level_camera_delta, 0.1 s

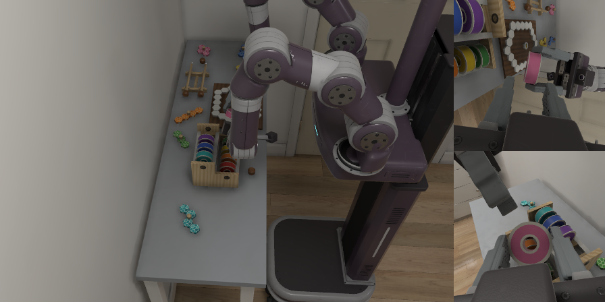R 25 903 966, -41 39 -82, -90 -7 42, 55. L 27 880 893, -5 49 87, 28 -83 48, 40. Base. Camera 1106, 0 75 66, 100 0 0

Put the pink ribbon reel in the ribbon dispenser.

R500500500500500500490 L496510525500501501500 B500500500
